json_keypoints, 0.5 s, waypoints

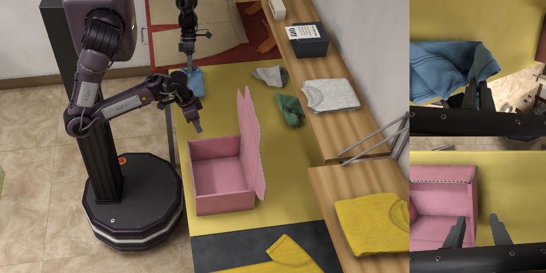R 356 -218 181, 31 -4 -95, -20 97 -11, 40. L 319 176 115, 2 -56 -83, 3 -83 56, 4. Base. Camera 387 -1343 1397, 0 66 -75, 100 0 -1
{"right": {"points": [319.3, -213.0, 295.6, 362.1, -247.2, 184.7, 349.9, -189.0, 178.2]}, "left": {"points": [316.1, 243.3, 215.0, 319.1, 166.2, 122.3, 318.5, 186.4, 108.6]}, "base": [0.0, 0.0, 0.000]}

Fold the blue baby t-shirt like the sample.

{"right": {"points": [319.9, -213.3, 295.3, 362.7, -247.6, 184.4, 350.5, -189.4, 177.9]}, "left": {"points": [311.8, 310.7, 181.8, 316.7, 217.7, 105.5, 315.9, 231.6, 91.1]}, "base": [0.2, 0.0, 0.000]}
